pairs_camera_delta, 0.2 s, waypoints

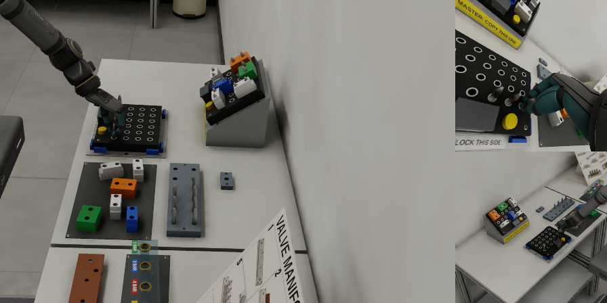R -283 -54 1551, -3 82 57, 92 24 -30, 3, tips 13 31 105, 19 46 107, 4 46 105. Base. Camera 880, 8 -83 -55

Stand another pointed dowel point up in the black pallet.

position x=+0 y=+0 z=-1 rotation rx=+0.0 ry=+0.0 rz=+0.0 grip=+1 thumb thumb_x=+0 thumb_y=-1 thumb_z=+0 index index_x=+0 index_y=+1 index_z=+0 middle middle_x=+0 middle_y=+1 middle_z=+0 | base forward=+0 left=+0 turn_left=+0.0
